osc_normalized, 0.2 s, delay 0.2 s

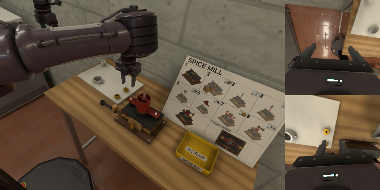R 533 -190 96, 1 0 -100, 21 -98 0, 42. L 457 272 213, 0 0 -100, 0 -100 0, 110. Base. Camera 41 -599 625, 61 39 -69, 59 -80 7

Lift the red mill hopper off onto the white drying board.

[-0.133, -0.237, 0.228, -0.005, 0.003, -0.058, -0.37, 0.000, 0.000, 0.000, 0.000, 0.000, 0.000, -1.00, 0.000, 0.000, 0.000]
